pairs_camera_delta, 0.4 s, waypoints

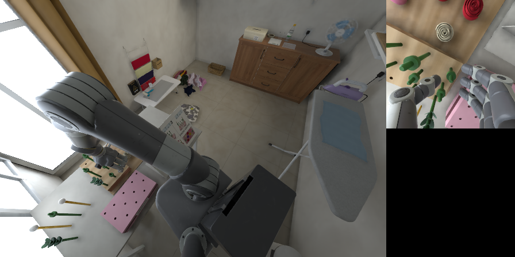R -472 224 794, 0 58 82, 99 10 -7, 40, tips 0 -33 176, 30 31 178, 0 31 178, -30 31 178. Base. Camera 1696, 0 -57 -82

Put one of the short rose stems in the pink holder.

position x=+2 y=+7 z=+11 rotation rx=+0.5 ry=+0.4 rz=-0.2 grip=-21 thumb thumb_x=+0 thumb_y=+11 thumb_z=+1 index index_x=+0 index_y=-13 index_z=+0 middle middle_x=+0 middle_y=-13 middle_z=+0 ring ring_x=+0 ring_y=-13 ring_z=+0 | base forward=+0 left=+0 turn_left=+0.0
